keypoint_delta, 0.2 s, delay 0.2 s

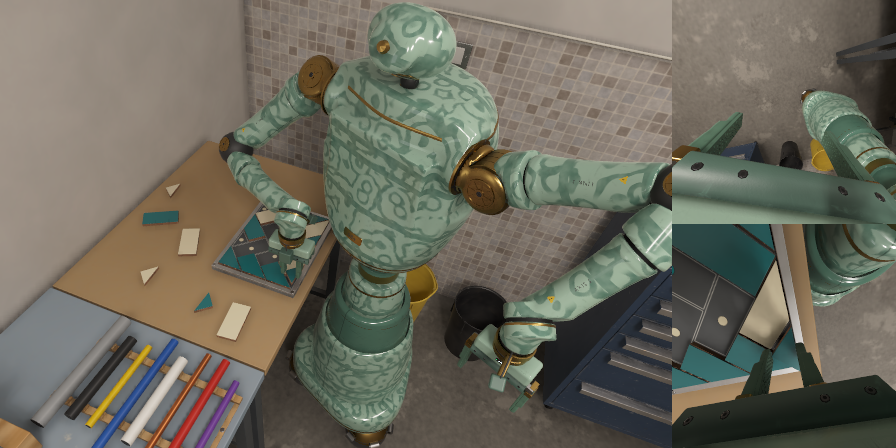R -41 960 805, 0 100 0, 94 0 -34, 33. L 367 811 425, 0 100 0, -69 0 73, 110. Base. Camera 1808, 6 69 72, 100 -8 0

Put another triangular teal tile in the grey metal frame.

R508500497493496503475502509 L500500500 B500500500
